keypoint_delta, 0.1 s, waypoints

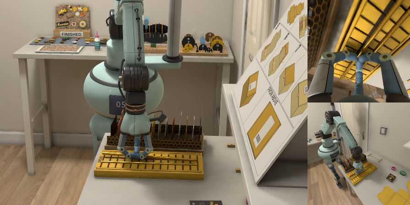R -50 662 1380, 0 100 0, -6 0 -100, 3, tips 0 -12 132, 5 6 132, -6 5 133. Base. Camera 689, 0 33 94, 100 -1 0

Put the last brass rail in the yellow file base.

R501484500502500495503500504t500510494i489491489m513492488 B500500500
